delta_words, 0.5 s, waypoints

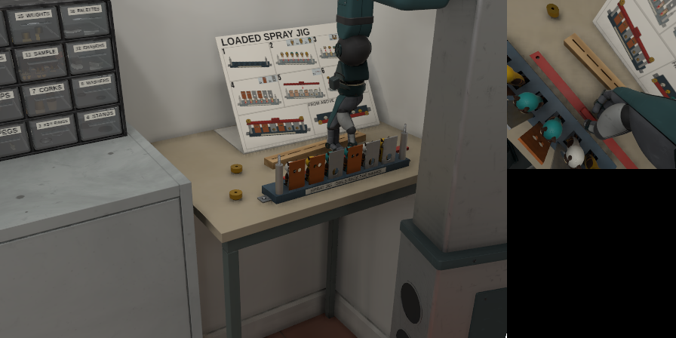R 223 516 1201, 35 80 -49, -47 60 65, 9, tips 18 51 120, 23 73 102, 5 76 107. Base. Camera 551, -1 42 91, 100 2 0

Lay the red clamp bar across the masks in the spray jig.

R down 13 tipaway 0 close 1t499500499i500500499m500500500 B500500500
